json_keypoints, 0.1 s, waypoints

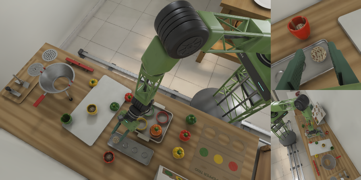R 950 179 65, 69 46 -56, 56 -83 0, 47. Base. Camera 908 403 1055, -11 -43 -90, -97 24 1
{"arm": {"points": [868.0, 122.8, 132.6, 931.6, 206.1, 65.3, 968.9, 151.1, 65.4]}, "base": [0.0, 0.0, 0.000]}

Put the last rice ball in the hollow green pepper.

{"arm": {"points": [879.0, 130.4, 116.1, 942.2, 214.2, 49.1, 979.9, 159.4, 49.1]}, "base": [0.1, 0.0, 0.000]}
